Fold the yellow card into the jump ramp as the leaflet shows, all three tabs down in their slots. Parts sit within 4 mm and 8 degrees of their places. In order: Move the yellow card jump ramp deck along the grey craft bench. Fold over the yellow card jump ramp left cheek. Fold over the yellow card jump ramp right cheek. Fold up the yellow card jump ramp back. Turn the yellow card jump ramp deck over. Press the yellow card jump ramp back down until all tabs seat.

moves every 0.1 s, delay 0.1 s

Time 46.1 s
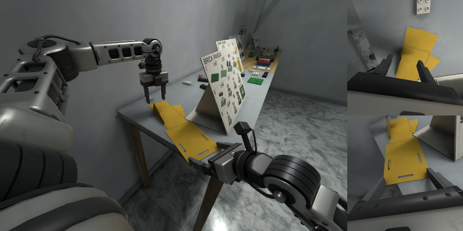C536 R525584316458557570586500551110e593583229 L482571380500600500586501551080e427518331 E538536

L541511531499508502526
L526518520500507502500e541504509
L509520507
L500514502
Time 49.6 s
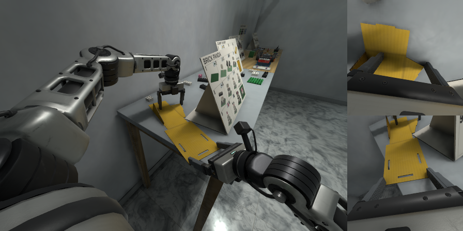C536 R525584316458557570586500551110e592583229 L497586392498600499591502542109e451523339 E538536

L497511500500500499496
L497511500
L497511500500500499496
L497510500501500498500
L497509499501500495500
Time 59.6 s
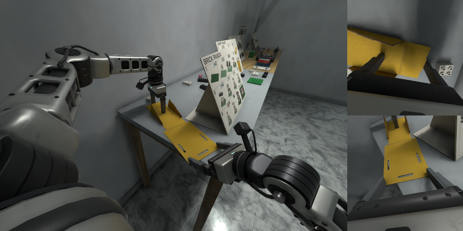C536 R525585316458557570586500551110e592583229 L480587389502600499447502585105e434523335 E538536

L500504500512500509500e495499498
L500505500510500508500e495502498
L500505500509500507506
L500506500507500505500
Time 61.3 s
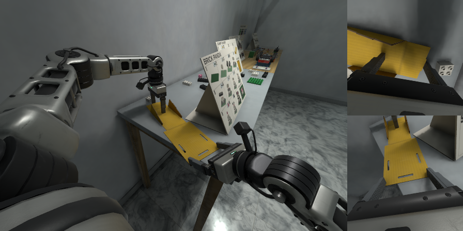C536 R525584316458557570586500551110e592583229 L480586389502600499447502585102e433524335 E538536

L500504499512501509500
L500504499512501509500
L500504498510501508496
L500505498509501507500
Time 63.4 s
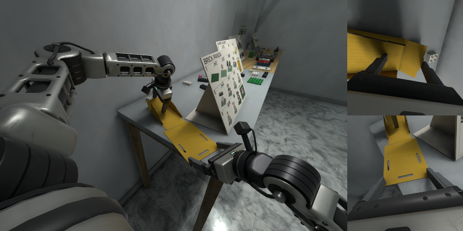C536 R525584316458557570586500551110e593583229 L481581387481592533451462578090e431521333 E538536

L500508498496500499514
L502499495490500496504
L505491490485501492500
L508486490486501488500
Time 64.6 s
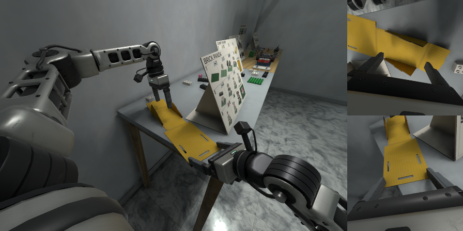C536 R525584316458557570586500551110e592583229 L489572374522597488449522583110e425524331 E538536

L489497519486499489500
L487500521486499489500
L490505516488499490500
L498510505491499493500
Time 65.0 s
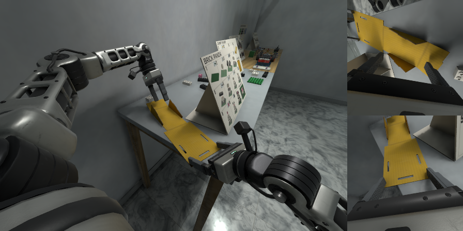C536 R525584316458557570586500551110e592583229 L485571380538587469454547575110e430526334 E538536

L504508495493500496500
L505490493496500498500
L505469493498500499500e498486497
L506456490499500499500
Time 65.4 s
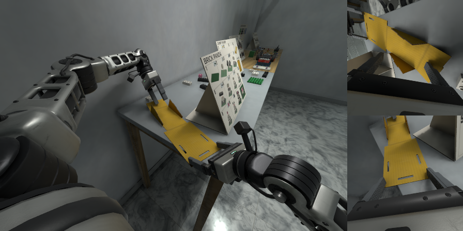C536 R525584316458557570586500551110e593583229 L486572380545580460457558569110e433528335 E538536

L508456486498500499500
L509465485
L510473485
L510477486
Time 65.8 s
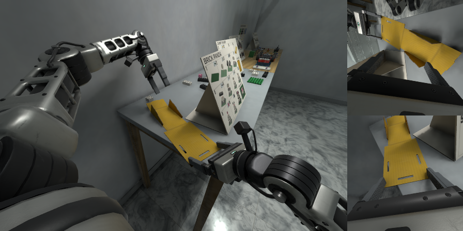C536 R525584316458557570586500551110e592583229 L489554374546579459458560568110e431522334 E538536

L506485491
L496509507
L487533521500500500500
L486547523501500501500
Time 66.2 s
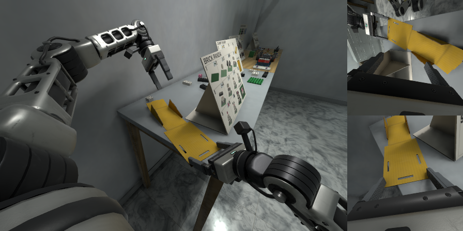C536 R525584316458557570586500551110e592583229 L490549372546579459458560568110e431521333 E538536

L489547518502500501500
L493540512503500501500
L495530507
L498516503501500501500
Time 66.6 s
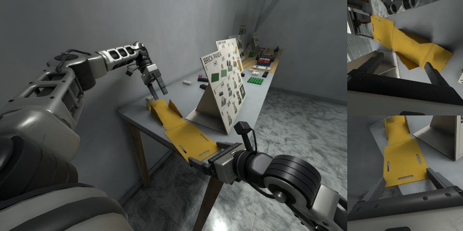C536 R525584316458557570586500551110e593583229 L486568379545580460458558569110e433527335 E538536

L499506502
L500501501
hold
hold
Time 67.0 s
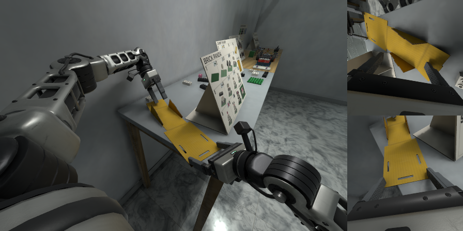C536 R525584316458557570586500551110e593583229 L485572380544581461457557570110e433528335 E538536

R501509500 L496498506506501506500
R501510499 L492496512511501511500
L491498516513502513500e503486498
L491505516513502513500
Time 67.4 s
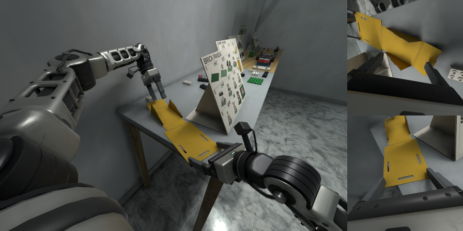C536 R525584316458557571586500551110e593583229 L483571384535588470453545576110e433526335 E538536

L494509512511502511500
L496511507508501509500
L498512504506500508500
L498513503506501508500
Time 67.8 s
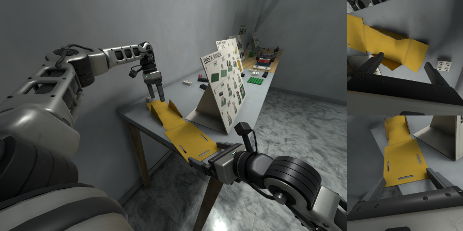C536 R525584316458557571586500551110e593583228 L480575388520596483449526582110e434523335 E538536

L500518501508501510500
L501523499510501512500
L501523498508500510500
L501520499506500506500
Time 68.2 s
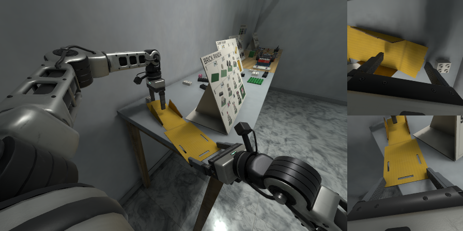C536 R525584316458557571586500551110e593583228 L480583388505600495448507585110e433523335 E538536

L500516500504500503500
L500513500502500502496
L500511500
R501511501 L499511501501500502496
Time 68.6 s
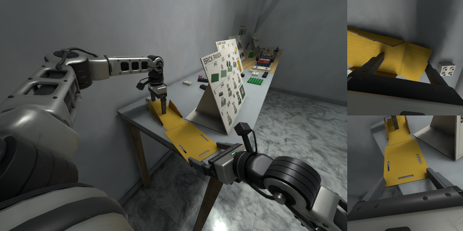C536 R525584316458557571586500551110e593583229 L481586388502600499447502585106e433524335 E538536

L500511500
L499511501501500502496
hold
L499510501502500502500
L500509500505500504500
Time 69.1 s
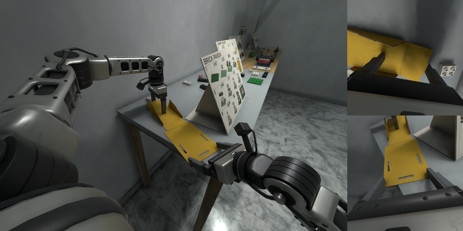C536 R525584316458556571586500551110e593583229 L481586387502600499447502585102e433524335 E538536

L500507500508500506506
L500506500509500507500
L500506500510500507506
L500505500510500507506
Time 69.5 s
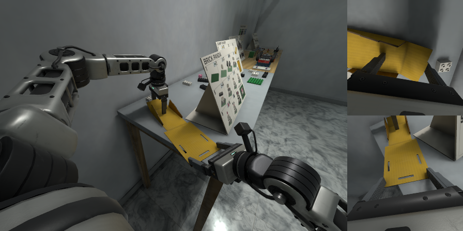C536 R525584316458556571586500551110e593583229 L481585387496600509448490585099e431523334 E538536

L500505499510499508506
L500505499510499508506
L500506499509500507506
L500506500508500506506e502496500
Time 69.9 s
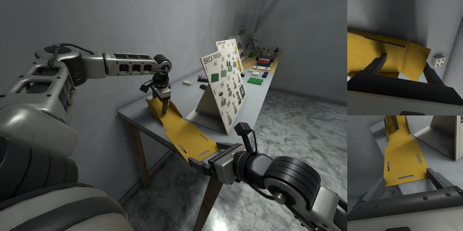C536 R525584316458556571586500551110e593583229 L482583386487597522449474582093e430522334 E538536

L500506500508500505506e502495500
L500506500507500505506
L500506500507500505506
L500507500506499505506
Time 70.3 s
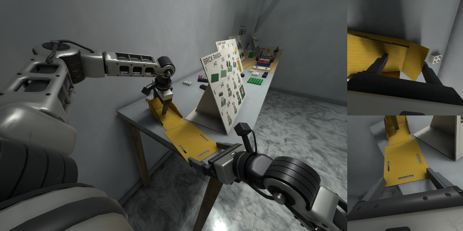C536 R525585316458556571586500551110e592583229 L483582385482593531451464579085e431520333 E538536

L500507500506499505506
L499507501
hold
hold
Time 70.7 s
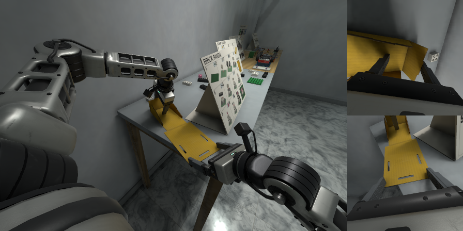C536 R525585316458556571586500551110e592583229 L483581384478591536452458577080e431519333 E538536

L499508501504500503495
L501507499507500505500e504504502
L501507498509499507500e505506503
L502507496510499507491e508505504
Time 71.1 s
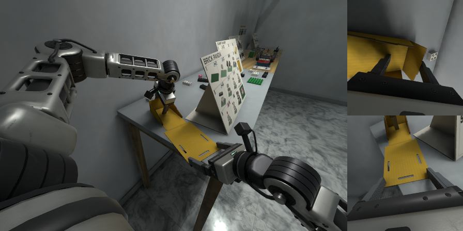C536 R525584316458556571586500551110e593583229 L484580383475587542454451574074e432519334 E538536

L502508495509500506500
L501508497507500505500
L501509497504500504500
hold
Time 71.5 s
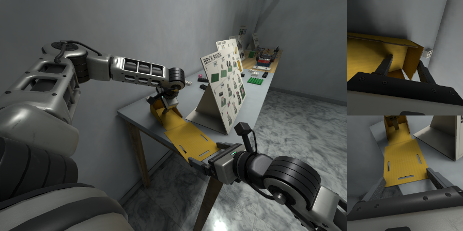C536 R525584316458556571586500551110e593583229 L485580382469579553458439567063e434520335 E538536

L501510498
L501509498497500500490
L501504497491500496490
L501497498484500491513
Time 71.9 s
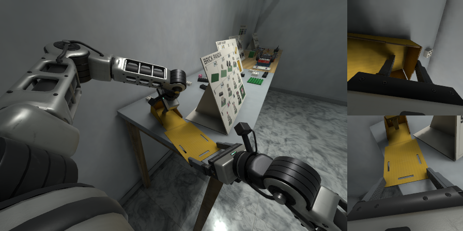C536 R525584316458556571586500551110e592583229 L485580381468579552458439567052e435520335 E538536

L501494497478501485500
L501495498475501480535
L501496499474501477500
L502494499473501476521
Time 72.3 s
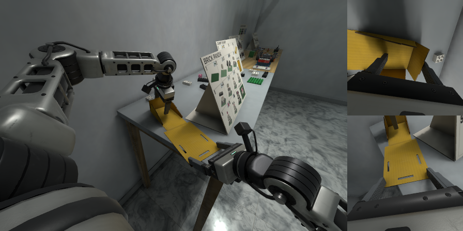C536 R525584316458556571586500551110e593583228 L485578380490597523449475582088e429521332 E538536

L500491501473500475500
L498489504472499474500
L497489506471498475500
L498490505473498478500
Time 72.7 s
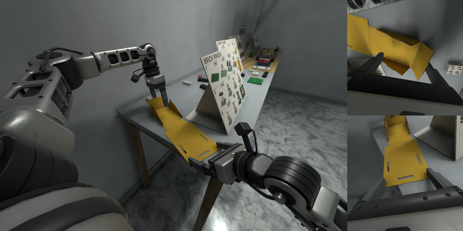C536 R525584316458556571586500551110e593583228 L485574380527595483449529581109e426525332 E538536

L500494503484499486500
L500498502494500494500
hold
hold
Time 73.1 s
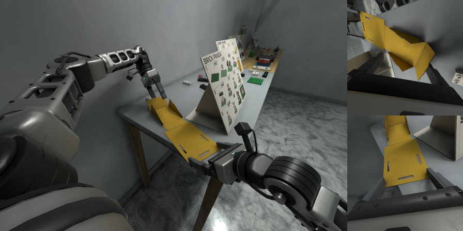C536 R525584316458556571586500551110e593583228 L484571381543583465456553572109e432528335 E538536

hold
hold
hold
L500501501
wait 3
L503508496497500498500
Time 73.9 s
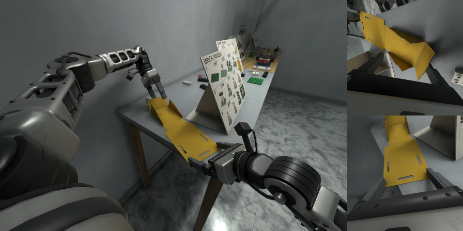C536 R525584316458556571586500551110e593583228 L484572382542584465456553572109e432528335 E538536

L506511492495500497500
L506495492495500498500
L505472493497500498500e499490499
L507458490498500498500e497483497
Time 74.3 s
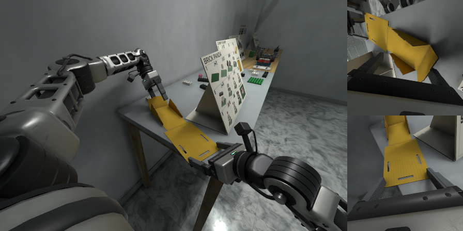C536 R525584316458556571586500551110e593583228 L486571379545580460457558569110e432529335 E538536

L509456486498500499500
L510463485
L510472485
L510476486
